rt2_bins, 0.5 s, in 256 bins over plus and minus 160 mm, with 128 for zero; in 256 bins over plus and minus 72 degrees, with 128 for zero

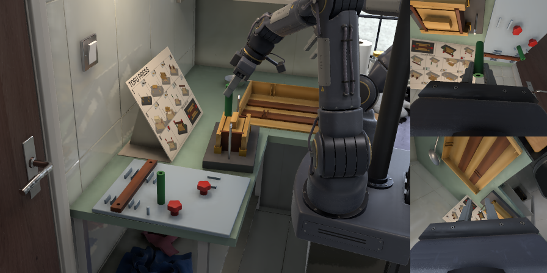R 251 -433 1114, 50 -16 -85, -68 54 -50, 29. L 421 -67 1072, 48 9 -87, -17 99 0, 22. Base. Camera 2 1231 1598, 32 -84 -45, -93 -37 3

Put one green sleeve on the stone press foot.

0 128 128 128 128 128 128 188 124 116 113 128 128 123 214 128 128 128
